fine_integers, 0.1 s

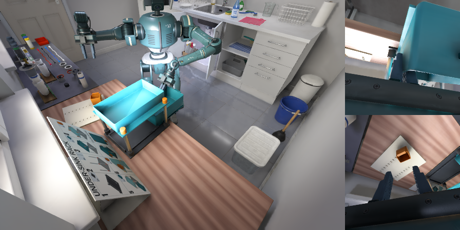R 303 -466 282, 33 -5 -94, 15 99 0, 42. L 483 -60 74, 45 -56 -70, 78 63 0, 3. Base. Camera 1347 -129 742, -69 12 -71, 18 98 0
30335,-46584,28178,2101,27956,-294,4193,48256,-6020,7376,10226,21535,-4385,314,0,0,0

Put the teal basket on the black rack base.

30309,-46586,28186,2101,27954,-297,4193,48327,-6092,7476,10421,21460,-4468,0,7,-8,-3
